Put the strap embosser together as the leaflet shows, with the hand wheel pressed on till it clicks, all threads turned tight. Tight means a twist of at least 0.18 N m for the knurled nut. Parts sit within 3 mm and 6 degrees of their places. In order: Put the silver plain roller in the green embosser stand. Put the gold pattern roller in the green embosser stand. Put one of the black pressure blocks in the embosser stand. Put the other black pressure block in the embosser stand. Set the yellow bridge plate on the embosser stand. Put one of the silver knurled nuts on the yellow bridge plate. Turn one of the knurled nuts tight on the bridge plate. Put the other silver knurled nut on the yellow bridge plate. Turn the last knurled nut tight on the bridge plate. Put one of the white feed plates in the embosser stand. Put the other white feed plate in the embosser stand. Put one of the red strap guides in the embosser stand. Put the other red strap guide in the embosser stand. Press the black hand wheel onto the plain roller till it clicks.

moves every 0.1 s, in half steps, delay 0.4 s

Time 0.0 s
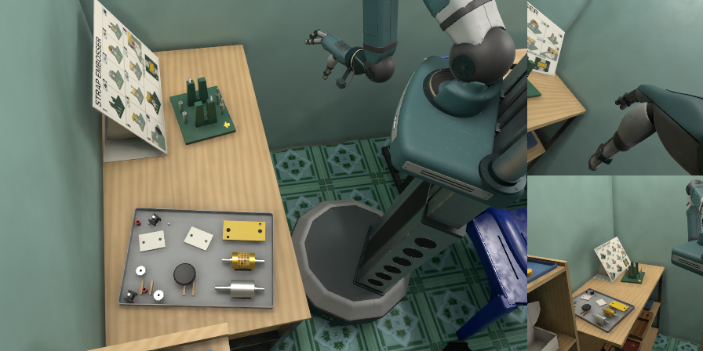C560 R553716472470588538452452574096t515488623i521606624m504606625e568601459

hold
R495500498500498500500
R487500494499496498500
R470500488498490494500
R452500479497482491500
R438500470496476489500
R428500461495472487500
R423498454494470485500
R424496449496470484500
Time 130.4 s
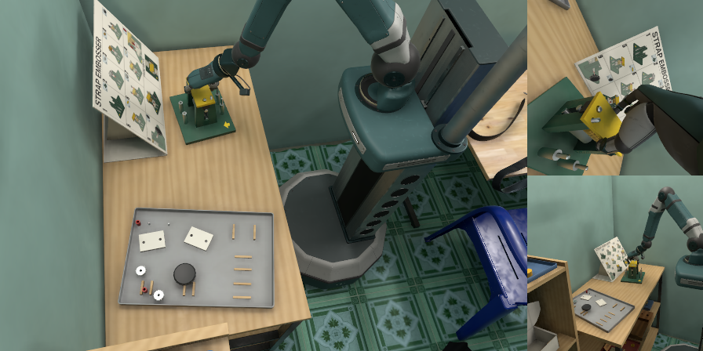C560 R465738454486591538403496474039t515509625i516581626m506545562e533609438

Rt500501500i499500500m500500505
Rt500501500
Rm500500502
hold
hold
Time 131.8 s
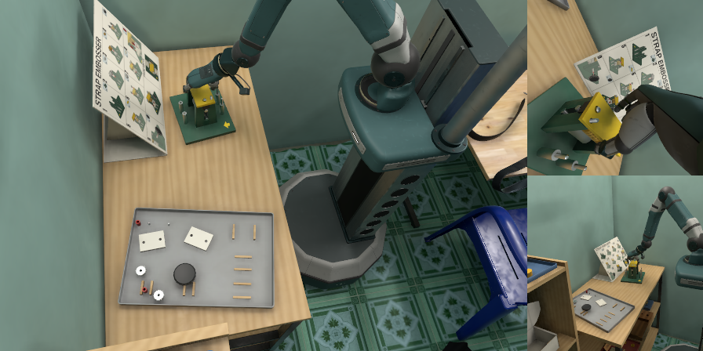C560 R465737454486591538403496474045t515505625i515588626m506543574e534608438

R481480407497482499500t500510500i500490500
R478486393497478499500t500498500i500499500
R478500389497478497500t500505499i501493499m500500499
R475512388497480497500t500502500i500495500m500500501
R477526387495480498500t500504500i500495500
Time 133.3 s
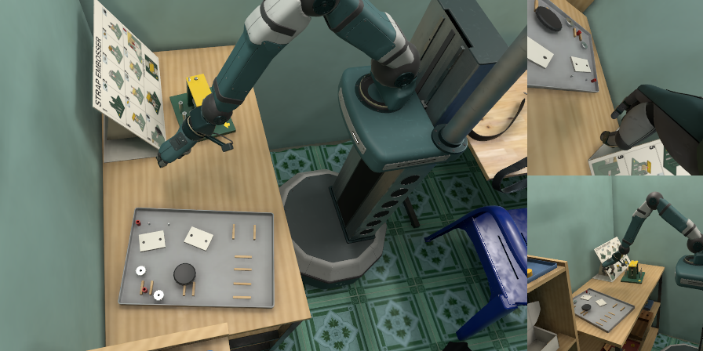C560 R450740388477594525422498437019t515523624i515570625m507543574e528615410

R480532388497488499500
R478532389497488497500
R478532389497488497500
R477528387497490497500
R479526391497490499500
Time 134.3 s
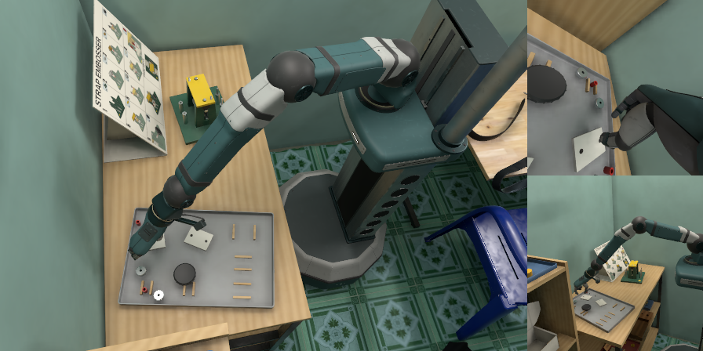C560 R438757331479596517438500421021t515521624i515571626m507543575e520645383

R499504498500500500500
hold
R500500500
hold
hold
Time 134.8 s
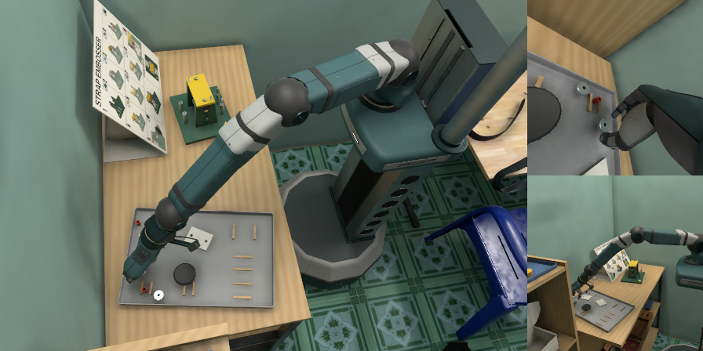C560 R436762321479597515440500420021t515521624i515571626m507543575e520658378

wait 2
R500508500
R500518500
R500522500
R500520500
R499512498
R500506500
hold
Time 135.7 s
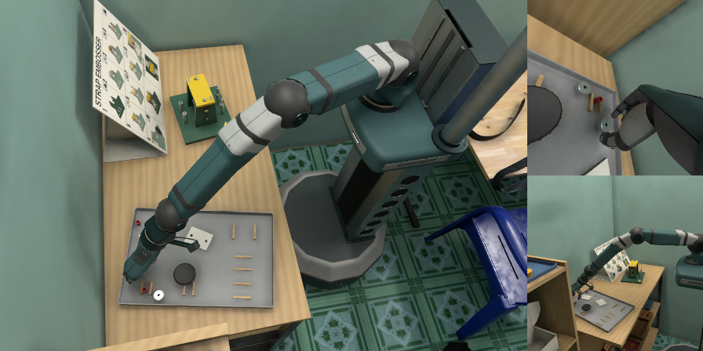C560 R436763321479597515440500420021t515521624i515571626m507543575e520659378

Rt500505500i500493499
hold
Ri500494500
Rt500504500i500496500
Ri500496500
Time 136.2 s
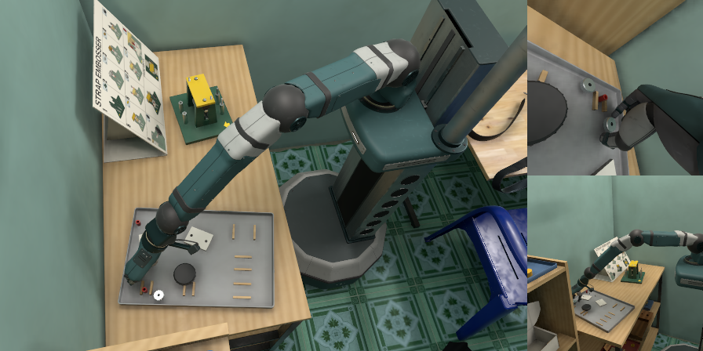C560 R436766320479597515440500420021t515521624i515571626m507543575e519662378

Rt500499500i500499500
Rt500503499i501495499m500500499
Rt500507498i501492497m500500497
Rt501510498i502490497
Rm500500497
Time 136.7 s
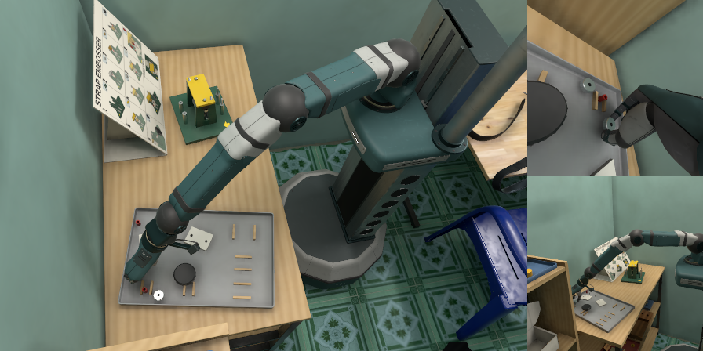C560 R436766320479597515440500420012t515527624i515565626m507543575e519662378

Rt500510498m500500497
Rt501510498i501491498m500500497
Rm500500497
R500498500m500500497
R500494500
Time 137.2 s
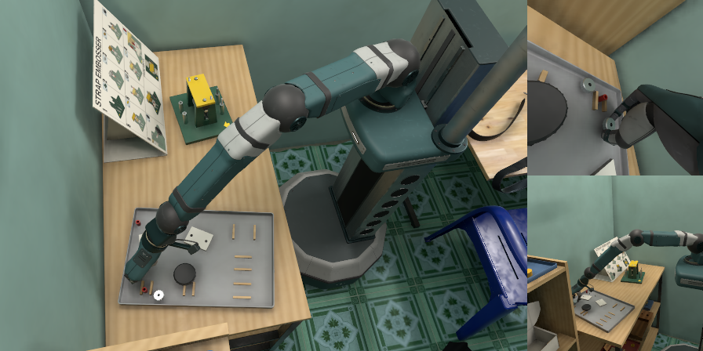C560 R436766320479597515440500420011t515527624i516563625m507544572e519662378

R501486502m500500497
R503476514
R509466531500502500500m500500497
R517464558500506500500
R523466579500508500500
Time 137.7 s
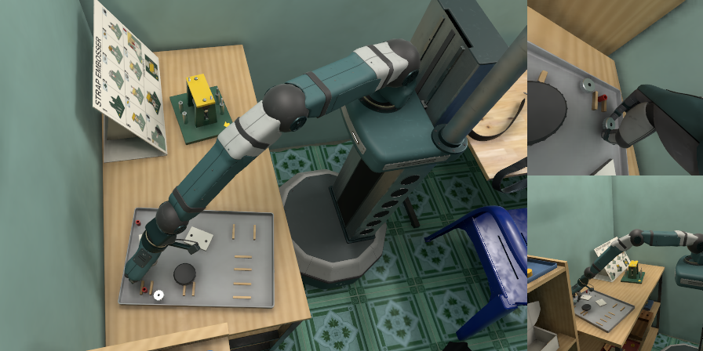C560 R436766320479597515440500420011t516528624i516563625m507544567e519662378

R526470595500510500500i501490497m500501499
R529472600500512500500
R530472604501514497500
R530472604501514497500
R528472605502514499500
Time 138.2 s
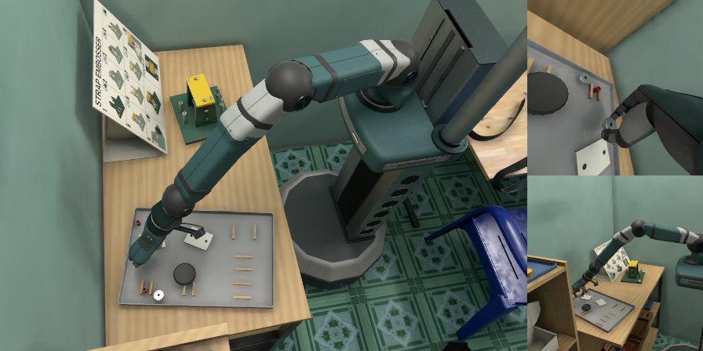C560 R439758331479596516437499422011t516528624i516563625m507544564e520647382

R527472607502514499500
R527472607502516499500
R528472605500516500500
R528472605500518500500
R528472605501518497500
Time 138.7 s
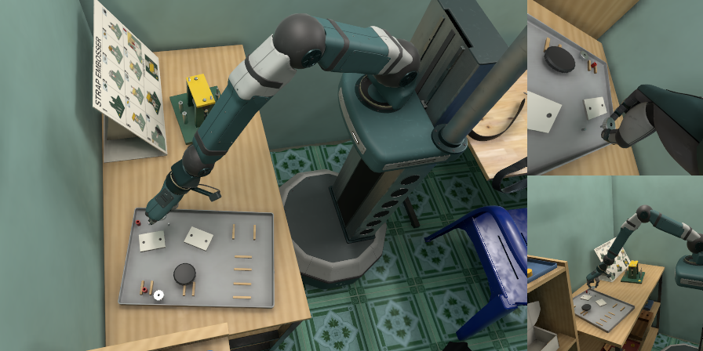C560 R447751357481597518429499430011t516528624i515563625m507545563e523629394

R527472607501518497500
R527472607502518499500
R529472607502520499500
R529472607502522499500
R527472607500522500500
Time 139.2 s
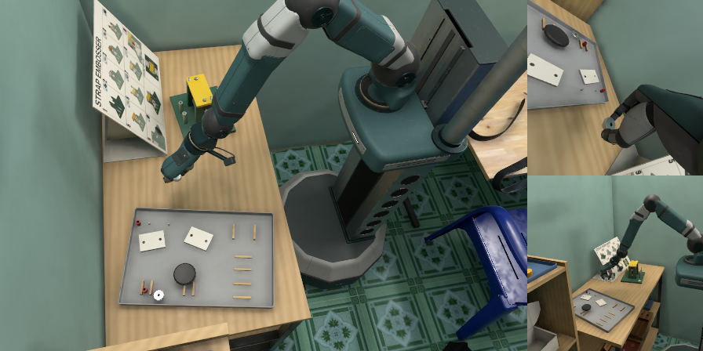C560 R455744383484597520419499441011t516528624i515563625m507545563e528616406

R527472607502522499500
R527472607501524497500
R529472609501524497500
R529472609502524499500
R528474605502524499500
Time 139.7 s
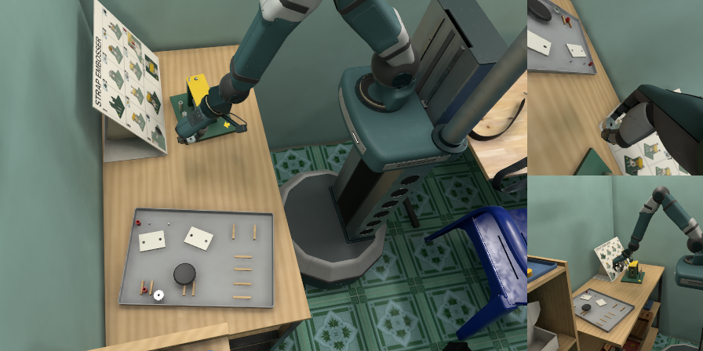C560 R463736410488597523410499456011t516528624i515563625m507545563e535607419

R523482592500522500500
R516492573500518500500
R510504545502510499500
R505508524
R502506510
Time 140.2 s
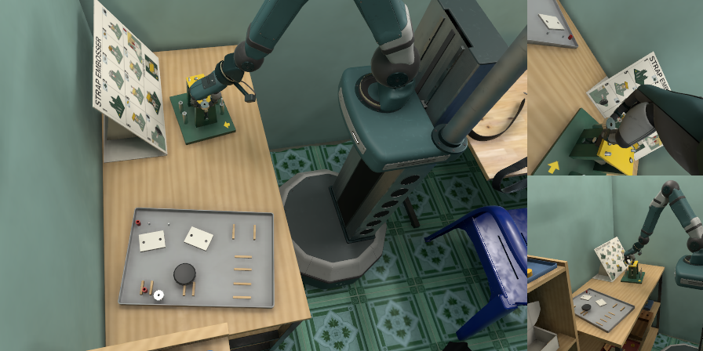C560 R471729436494597525403500476011t516528624i515563625m507545563e543600430

hold
hold
hold
hold
hold
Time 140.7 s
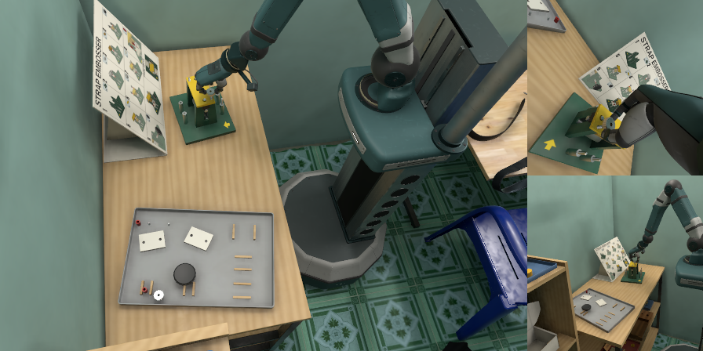C560 R474730446496597526401500484011t516528624i515563625m507545563e544600434

hold
R498506501
R499512503
R501516502
R500514500
R500512500
R500508500
R500504500
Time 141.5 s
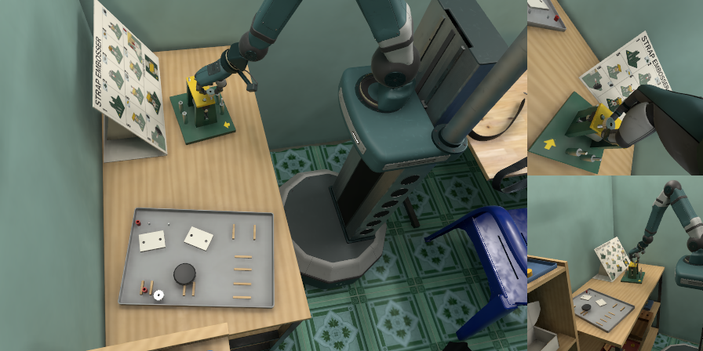C560 R474731446496596526401500484011t516528624i515563625m507545563e543601434

Rt499509497
hold
hold
Rt499507498i501493498
Rt500502500i500498500
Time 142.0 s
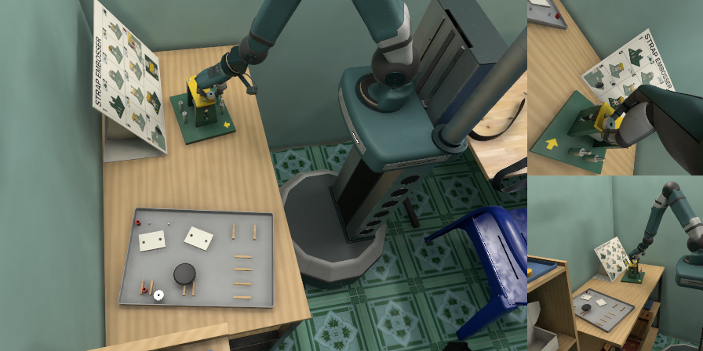C560 R474733446496596526401500484011t516527624i515563625m507545563e541602434

Rt500499500i500501500
Rt500498500i500503500
Rt500498500
Ri500501500
hold
Rt500501500i500502500m500500502
Rm500499507
Ri500502500m500499505
hold
Rm499500502
hold
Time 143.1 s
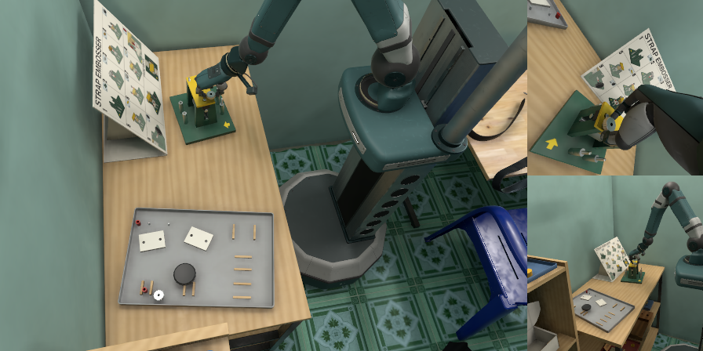C560 R474734446496596526401500484016t516525624i515567625m507545564e541602434

Rm500500502
Rm500500502
Rm500500502
Rm500500502
hold
R503500497
R520498480500496500500
R535496472m500500501
R522496513500504500500
R495500562500514500500
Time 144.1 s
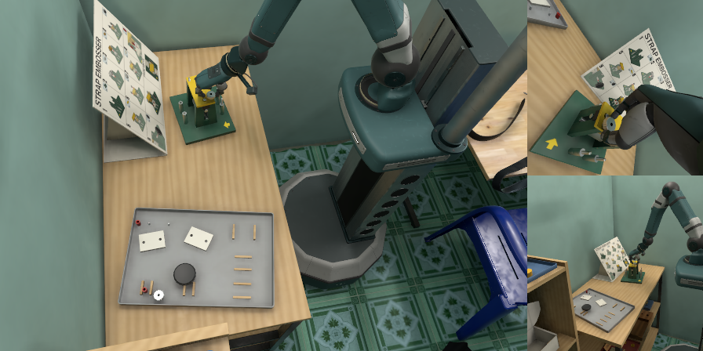C560 R474734446496596526401500484015t516525624i515568625m506543572e541602434

R462502559
R446502520499502498500i499490499
R464500460500490500500i500497500m500500501
R500500425500482500500i500499500
R539498443t505503500i500501500
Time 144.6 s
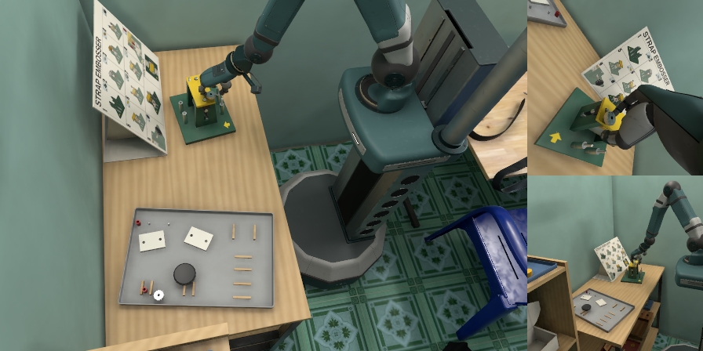C560 R476733450497596526401500488017t516525624i515572626m506543573e543601435

R554498484501500502500t510511500
R534500541500512500500t503505500
R501500577500518500500t500501500
R463502561
R447502519500502500500i500492499
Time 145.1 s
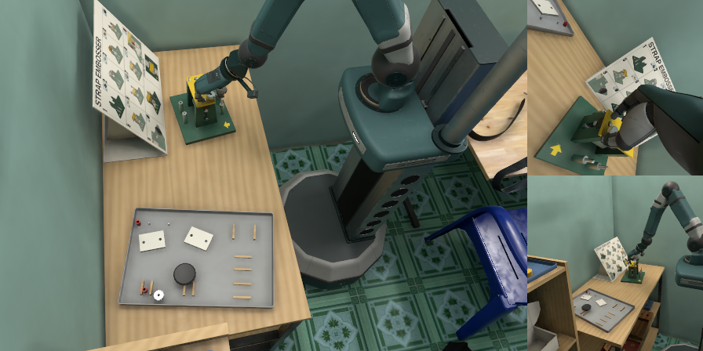C560 R475733441495596526402500480017t514523624i515568626m507543574e541602432

R466500459500490500500
R500500425500482500500i500499500
R539498443
R554498484500500500500t510511500
R536500540500512500500
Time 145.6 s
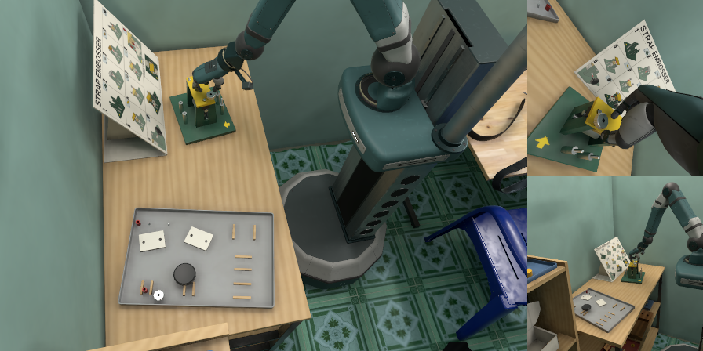C560 R470733450496597526401500487016t515525624i515568626m507543574e540603436

R501502577500518500500t501502500
R462502559t499500500
R447502519499502498500t499499500i500492499
R466498459500488500500
R500500425501482502500i500499500
